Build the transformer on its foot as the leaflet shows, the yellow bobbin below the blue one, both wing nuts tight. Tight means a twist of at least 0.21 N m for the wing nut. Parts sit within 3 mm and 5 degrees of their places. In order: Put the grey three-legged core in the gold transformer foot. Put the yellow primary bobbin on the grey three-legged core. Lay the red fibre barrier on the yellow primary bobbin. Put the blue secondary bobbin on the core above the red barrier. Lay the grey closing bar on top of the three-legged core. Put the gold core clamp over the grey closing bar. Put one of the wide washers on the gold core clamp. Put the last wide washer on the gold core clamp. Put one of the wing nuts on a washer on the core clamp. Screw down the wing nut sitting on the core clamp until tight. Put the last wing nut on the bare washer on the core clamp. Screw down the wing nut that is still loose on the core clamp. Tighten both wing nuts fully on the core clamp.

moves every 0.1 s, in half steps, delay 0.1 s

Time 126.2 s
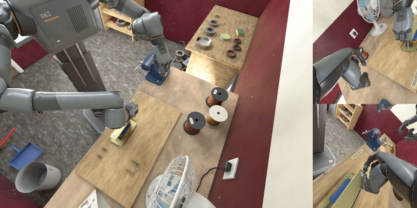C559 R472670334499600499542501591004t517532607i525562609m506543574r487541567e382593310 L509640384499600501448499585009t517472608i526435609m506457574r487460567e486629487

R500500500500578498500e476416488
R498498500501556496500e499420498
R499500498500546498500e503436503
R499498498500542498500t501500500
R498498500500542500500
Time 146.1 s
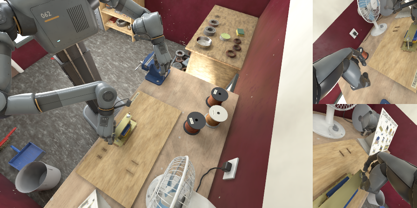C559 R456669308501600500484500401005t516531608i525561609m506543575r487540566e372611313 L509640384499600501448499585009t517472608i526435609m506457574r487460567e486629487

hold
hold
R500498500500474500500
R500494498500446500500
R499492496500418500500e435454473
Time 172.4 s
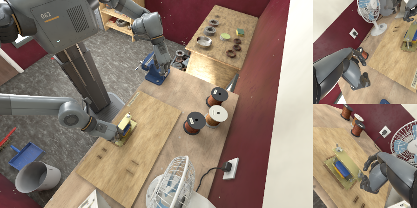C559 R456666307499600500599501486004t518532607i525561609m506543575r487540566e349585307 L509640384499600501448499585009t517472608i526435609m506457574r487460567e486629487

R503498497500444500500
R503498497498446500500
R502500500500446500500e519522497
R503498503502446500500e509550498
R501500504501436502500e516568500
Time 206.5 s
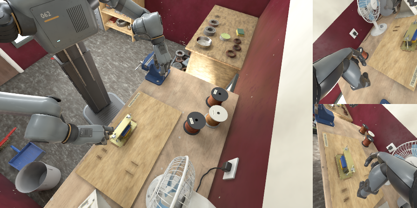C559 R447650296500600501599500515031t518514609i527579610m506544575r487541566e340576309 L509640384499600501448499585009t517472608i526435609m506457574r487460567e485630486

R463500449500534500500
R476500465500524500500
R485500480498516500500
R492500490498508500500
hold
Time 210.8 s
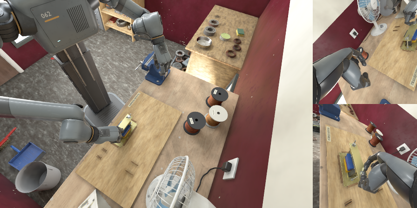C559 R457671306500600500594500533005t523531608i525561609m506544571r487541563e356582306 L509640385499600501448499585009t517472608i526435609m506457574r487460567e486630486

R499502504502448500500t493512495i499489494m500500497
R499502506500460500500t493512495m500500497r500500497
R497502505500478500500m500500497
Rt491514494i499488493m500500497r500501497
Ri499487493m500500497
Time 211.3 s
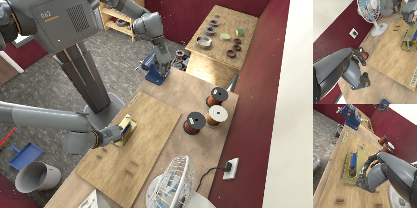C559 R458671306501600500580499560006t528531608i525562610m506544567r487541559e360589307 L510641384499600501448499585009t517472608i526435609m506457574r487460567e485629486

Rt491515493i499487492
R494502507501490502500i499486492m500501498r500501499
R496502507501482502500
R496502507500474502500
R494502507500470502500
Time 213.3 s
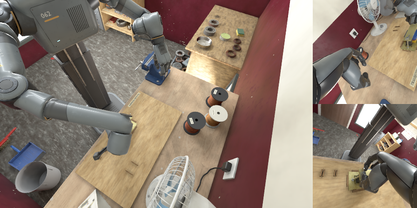C559 R458671308500600500448499585002t520534607i525560609m506545563r486542557e395597317 L509641384499600501448499585009t517472608i526435609m506457574r487460567e485630486

R499498498500474500500t501507497i500492496
Rt501506497i500493497
Rt501505497i500494497
Rt501504498i500495497
R500500498498502500500t500502499i500496498
R501500496498514500500t500501500i500499500
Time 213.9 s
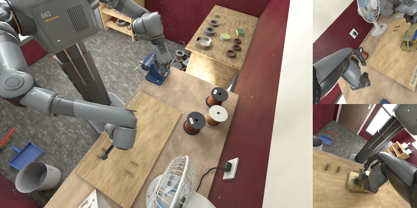C559 R458671308500600500435499576002t520535607i525560609m506545563r486542557e399597319 L509640384499600501448499585009t517472608i526435609m506457574r487460567e486630486

R501500496500528500500t500499500i500501500
R501500496500538498500t500498500
R500500498500538498500i500501500
R500498500500532500500t500498500
R500494500500524500500
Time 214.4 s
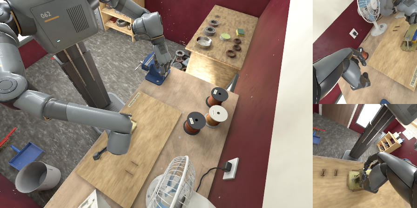C559 R458671307500600500455500589003t520533607i525562609m506545563r486542557e394597316 L509640384499600501448499585009t517472608i526435609m506457574r487460567e486630486

R500486500
R501478502500506498500t499499500m500499505r500499504e490484491
R509466515500510500500t498499500m500498507r500498506e490478491
R517460531502520500500m500499508r500498507e486480490
R530468553502532500500t498499500i500500499m500500506r500499505e482486491
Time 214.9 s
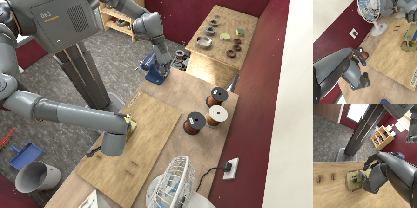C559 R459666309500600499468501595004t520532607i525562610m506544567r487541560e391594314 L509640384499600501448499585009t517472608i526435609m506457574r487460567e485629486

R539480568500542500500m500501504r500500504e482492491
R544490577500546500500m500500503e483498494
R543498575500546498500m500500502e485502494
R537506565502540499500r500500501e488504497
R527510548502532499500e492504498
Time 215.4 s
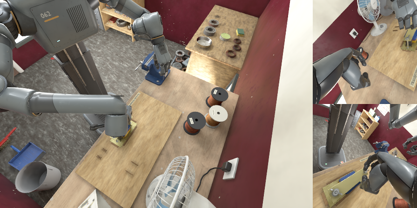C559 R469661326499600500505501600005t518531607i525562609m506544574r487540566e387592312 L509641384499600501448499585009t517472608i526435609m506457574r487460567e485630486

R515514529500520498500
R507518512500510500500
hold
R500504500
hold
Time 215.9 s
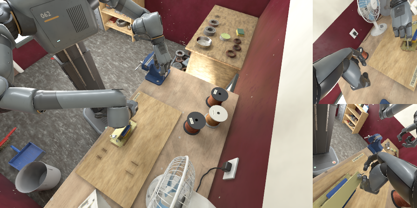C559 R473665334499600500522500598005t518531607i525562609m506544575r487540567e387594312 L509640384499600501448499585009t517472608i526435609m506457574r487460567e485630486

hold
R500500500
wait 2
R500504500
R500512502
R500522502
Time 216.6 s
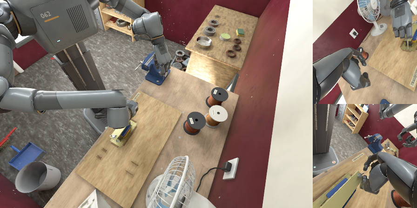C559 R473665333499600500522500598005t518531607i525562609m506544575r487540567e387594312 L509640384499600501448499585009t517472608i526435609m506457574r487460567e485630486

R500526500
R500524500
R500518500
hold
R500502502
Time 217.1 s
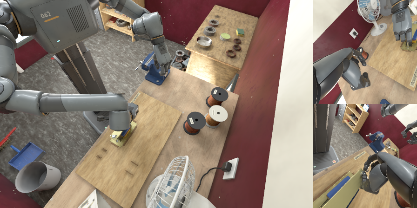C559 R473671334499600500522500598005t518531607i525562609m506544575r487540567e387597313 L509641384499600501448499585009t517472608i526435609m506457574r487460567e485630486

hold
hold
R500500500500514498500t500502500i500498500
R499500498500530498500t500504499i500496499m500500499r500500499
R497500495500546500500t500501500i500498500m500501500r500499500e459486483
R497500497500558500500t500504499i500496498m500500499r500500499
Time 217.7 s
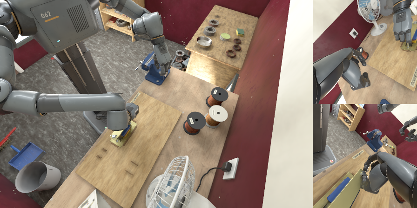C559 R473671334500600500532500595003t518533607i525560609m506544575r487540567e384597312 L510641384499600501448499585009t517472608i526435609m506457574r487460567e485630486

R497500497500564500500t501508497i499492496m500500497r500500497
R499500496500564500500t501509496i499491495e458470485
R499500496500552500500t503509496i499490495m500500497r500500497
R499500496500538498500t505508497m500500497r500500497
R501500496500522498500t506506498i499492497m500500497
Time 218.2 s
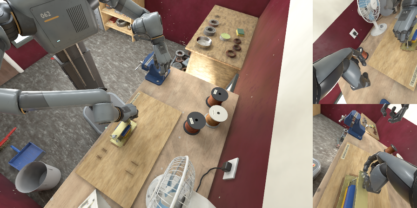C559 R472671334499600501576500565000t512535606i525559608m506544571r487540563e374591308 L509640385499600501448499585009t517472608i526435609m506457574r487460567e485630486

Rt507505499i499495498m500500497r500500497
Rt508503500i500497499m500500497r500500497
R501500494t508502500i500498499m500500497
R501500494498504500500t507501500i500499499r500501499
R501500494498514500500t507500500m500500501r500501501
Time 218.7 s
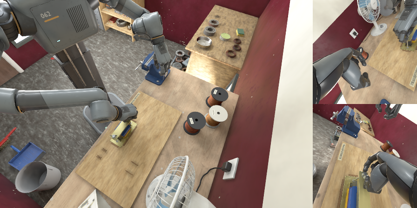C559 R472671334500600501581499559000t510535607i525558609m506544567r487540559e372590307 L509640384499600501448499585009t517472608i526435609m506457574r487460567e486630486

R500500494500524500500i500499500m500500503r500501502
R500500492500528500500m500500504r500500503
R500500492500528500500t509500501m500500503r500500503
R500500492500520500500i500501500m500500503r500499503
hold
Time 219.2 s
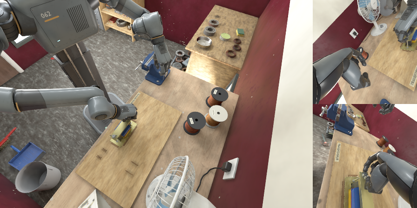C559 R472671334499600501589500545000t507535606i525558609m506544570r487541562e370589307 L509640385499600501448499585009t517472608i526435609m506457574r487460567e486630486

Ri500501500m500500502r500500502
Rt511499501
R501500490498502500500t509500500m500500501r500500501
R503502488498480500500t509499500i500501500m500500501r500500501
R502502490500456500500t508498500i500502500m500500502r500500502
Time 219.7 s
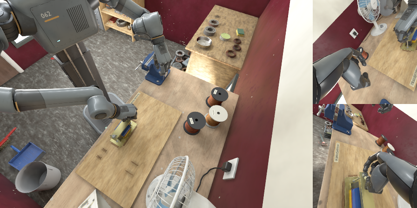C559 R472671334500600501589500545000t506535607i525558609m506544572r487541564e370588307 L509640385499600501448499585009t517472608i526435609m506457574r487460567e486630486

R504500493500440500500t507497501i500503501m500500502r500500502
R503500495500434500500i500502500m500500502
R502498499502442500500t506496501
R502494500502456500500t507497501i500501500
R501484502500476500500t503499500
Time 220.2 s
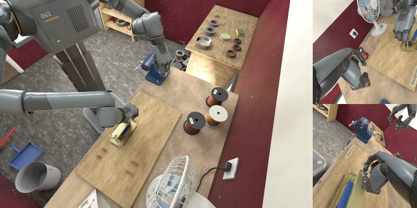C559 R472671333500600500556500583004t515532607i525562609m506544575r487541566e378593309 L509641384499600501448499585009t517472608i526435609m506457574r487460567e486630486

R498476500500494500500e500486498
R491464485500508500500e484474492
R481460468500518500500i500499500e466468487
R468466447500532500500
R456482429500542500500
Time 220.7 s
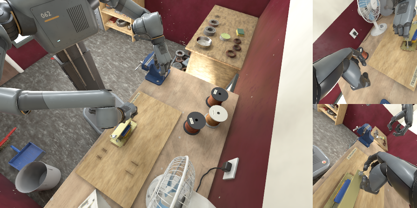C559 R471664330500600500552500585005t518531607i525562609m506544575r487541566e377589308 L509641384499600501448499585009t517472608i526435609m506457574r487460567e486630486

R454494420502546500500
R456500423502544500500
R462504437500538500500e453480498
R471510451500530500500
R483514471500518500500
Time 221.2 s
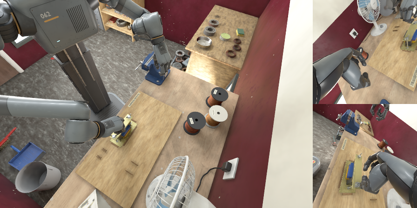C559 R459662311500600501581499559005t518531607i525561609m506544575r487541566e359584306 L509640384499600501448499585009t517472608i526435609m506457574r487460567e486630486

R493518488500508502500
R500510494
R500504498
hold
hold
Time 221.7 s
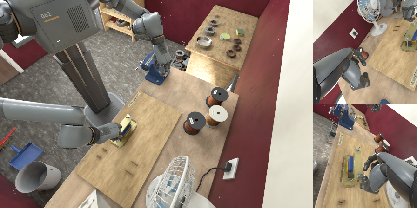C559 R457665306499600501586500551005t518531607i525561609m506544575r487541566e357584306 L509641384499600501448499585009t517472608i526435609m506457574r487460567e486630486

hold
hold
R500504500
R500510502
R498520501
R498526500
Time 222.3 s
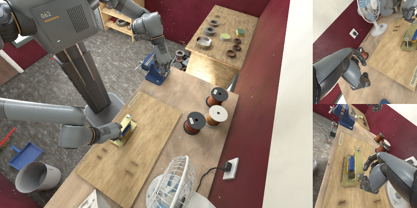C559 R457667307500600501586500551005t518531607i525561609m506544575r487541566e357584306 L509640384499600501448499585009t517472608i526435609m506457574r487460567e486630486

R500524500
R500516500
R500510500
hold
hold
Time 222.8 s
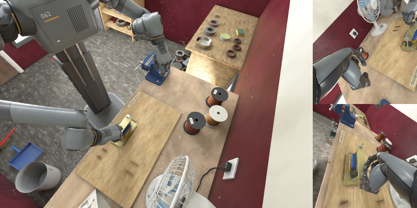C559 R457671307499600501586500551005t518531607i525561609m506544575r487541566e358587306 L509640384499600501448499585009t517472608i526435609m506457574r487460567e486630486

hold
R498500500500516500500i500499500
R498500500500532500500t500504499i500496498m500500499r500500499
R496500499498544500500t500502500i500498500m500501500r500499500
R496498499498552500500t500503499i500497499m500500499
R496498499500556498500t501508497i499492496m500500497r500500498e470504503 Le500500502
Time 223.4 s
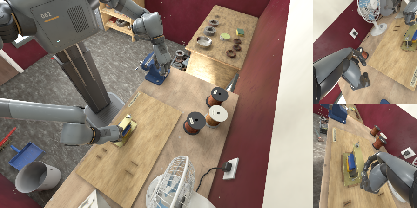C559 R457672307499600500594501533003t517532607i525560609m506544574r487540566e356584306 L509641384499600501448499585009t517472608i526435609m506457574r487460567e486630486

R498500500502560499500t503513494i499487493r500500497e463546507
R498500500500562498500t504511495i499488494m500500497
R497498497499552498500t505509496i499491495m500500497r500500497
R497498497498540500500t505506498i499493496m500500497r500500497
R499498498500524500500t505504499i500494497m500500497
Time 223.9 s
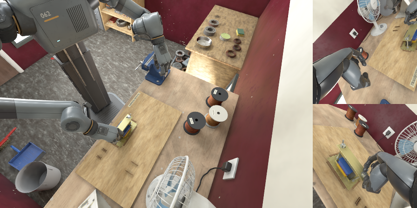C559 R456672307500600501598500482000t513535606i525558609m506544571r487540563e348592308 L509641384499600501448499585009t517472608i526435609m506457574r487460567e485629487

Rt505503499i500495498m500500497r500500497
Rt505502500i500496499m500500497
Ri500497499r500501498
R499500498498504501500t505501500m500500501r500501500
R497500497500518502500m500500503r500501502
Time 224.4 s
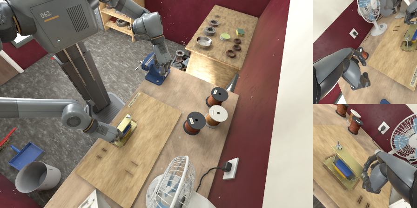C559 R456671307500600501596500473000t512534607i525558609m506544566r487540559e347594308 L509640384499600501448499585009t517472608i526435609m506457574r487460567e485629487

R497500497500534500500t505501500i500500499m500500504r500500503
R497500497500552500500i500498499m500500503r500500504
R496500499500566500500t505501500i500500499m500500503
R496500499498570500500r500500502
R496500499498568500500m500500502r500500502
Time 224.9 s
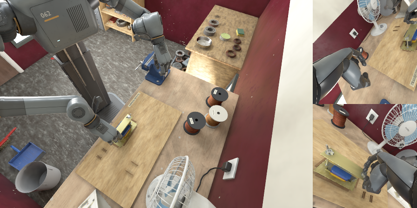C559 R456671307500600501581501441001t512534608i525559609m506544570r487541563e348601310 L509640384499600501448499585009t517472608i526435609m506457574r487460567e485629487

R496500499500556500500t506500500e530524504
R496500499500540500500m500500501
R496500499500522500500m500500501
hold
Rr500499501
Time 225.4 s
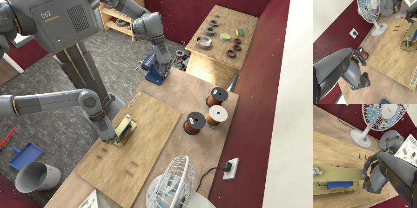C559 R456671307501600501549501413001t511534607i525559609m506544573r487541565e355607311 L510641384499600501448499585009t517472608i526435609m506457574r487460567e485629486

hold
R496498499500506502500
R496498499500518500500
R496500499500536500500
R496500501500556500500
R496498501500568500500
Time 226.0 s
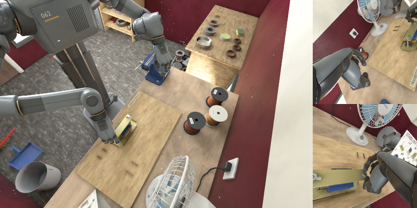C559 R456671307501600501538501407001t510534607i525559609m506544573r487540566e357609312 L510641384499600501448499585009t517472608i526435609m506457574r487460567e485629486

R496498501500560502500e548526512
R495498503500544502500
R493498502498524500500
hold
hold
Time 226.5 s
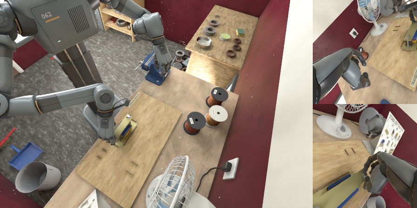C559 R456671308501600501496501400001t509534607i525559609m506544573r487540566e367615314 L510641384499600501448499585009t517472608i526435609m506457574r487460567e486630486

R494500500500480502500i500501500m500500501
R494500499500456502500t507494502i501506501
R494498499500444500500t506487503i501515502m500500501r500500501
R497498497500440500500t504483502i502519501m500500501e450464485
R498498500502448500500t503483501i502517501
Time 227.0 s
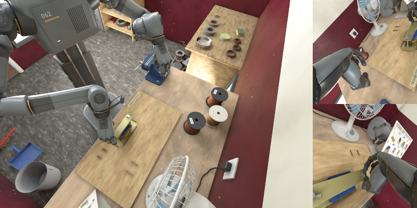C559 R456671307500600500523500403007t514530608i525563610m506544574r487540566e361612313 L509641384499600501448499585009t517472608i526435609m506457574r487460567e486630486

R501496502502460500500t502490500
R501486502500478500500i500503500
R501472502 L501500502
R500450500i500499500
R494432492502504499500e490464489
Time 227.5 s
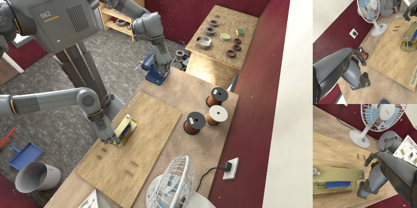C559 R455669307500600500550500413032t517514610i527580610m506544575r487540567e354606311 L509641384499600501448499585009t517472608i526435609m506457574r487460567e486629486

R478428472502512500500e480454489
R461436451500520500500 L499498498
R446458435500526500500
R442480427500528500500 L498500500
R447490433500526502500
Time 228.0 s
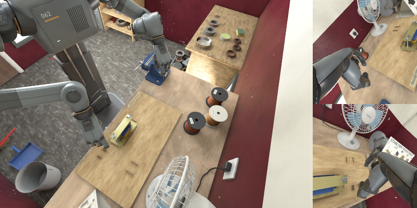C559 R448652298501600501538500407031t517513610i527579610m506544575r487540567e347596309 L509640384499600501448499585009t517472608i526435609m506457574r487460567e486630486

R458496446500522502500
R473498462500516500500
R485500480500510500500
R492500490
hold
